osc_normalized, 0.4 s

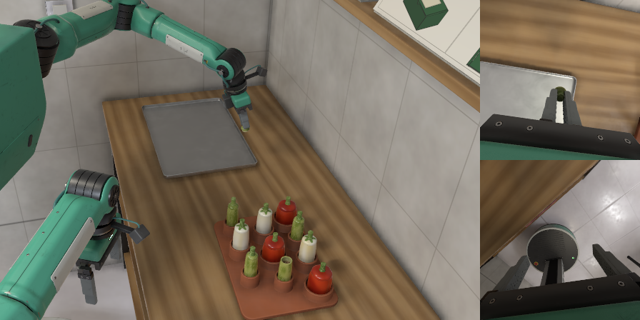R 396 -150 1040, 0 0 -100, 0 -100 0, 110. L 542 582 987, 23 12 -97, 47 -88 0, 11. Base. Camera 767 -844 1854, -13 81 -57, 98 19 5

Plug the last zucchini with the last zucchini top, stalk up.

[0.003, 0.000, -0.001, 0.000, 0.000, 0.000, -1.00, 0.221, -0.638, 0.164, -0.002, -0.003, -0.019, 0.87, 0.000, 0.000, 0.000]
